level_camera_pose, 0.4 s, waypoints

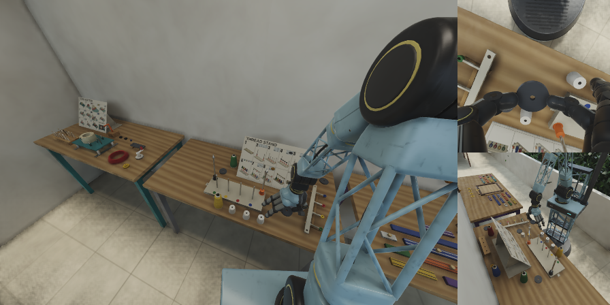R 298 730 417, 0 100 1, -100 0 3, 44, tips 0 -37 159, 30 103 172, 0 31 160, -30 111 168. Base. Camera 828, 0 64 77, 100 0 0
R575683354500600501400500503044t500500500i500500500m500500500r500500500 B500500500

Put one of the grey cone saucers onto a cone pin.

R560668368499600501412499547029t500502499i500506497m500497499r500498501
